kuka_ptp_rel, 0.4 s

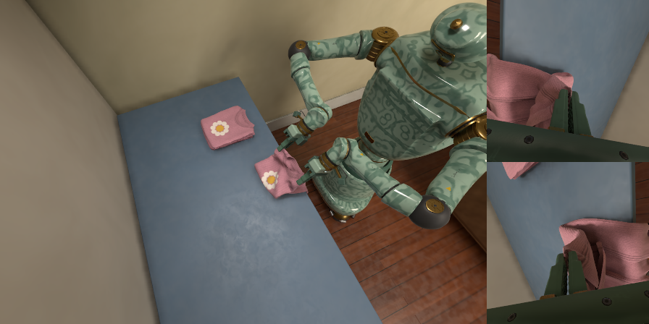R joints 95 28 -101 111 66 -94 31, 566 -87 124, 67 0 -75, -75 0 -67, 5. L joints 96 27 -102 111 68 -95 33, 566 82 127, 66 2 -75, 75 0 66, 3. Torso joints 271. Base. Camera 892 319 971, -16 -43 -89, -92 38 -2

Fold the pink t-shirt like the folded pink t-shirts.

R: PTP_REL {A1 4.33, A2 -1.20, A3 3.75, A4 -7.46, A5 9.67, A6 1.99, A7 -9.76}
R: GRIP(6.8)
L: PTP_REL {A1 3.84, A2 -1.14, A3 3.46, A4 -7.48, A5 8.79, A6 2.75, A7 -9.63}
L: GRIP(0.0)
